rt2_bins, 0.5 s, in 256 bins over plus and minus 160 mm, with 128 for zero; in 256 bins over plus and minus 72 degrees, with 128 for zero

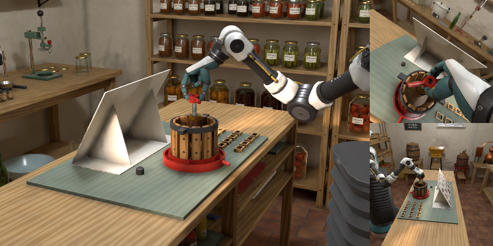R 530 -423 239, 6 20 -98, 96 -29 0, 27, tips 15 27 124, 23 69 125, 6 69 125, -10 43 56, -22 42 51. Base. Camera 483 1191 639, 5 -96 -29, -100 -5 0

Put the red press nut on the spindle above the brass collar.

0 128 127 108 128 128 128 224 128 128 128 128 128 128 128 128 128 128 128 128 128 128 128 128 128 128
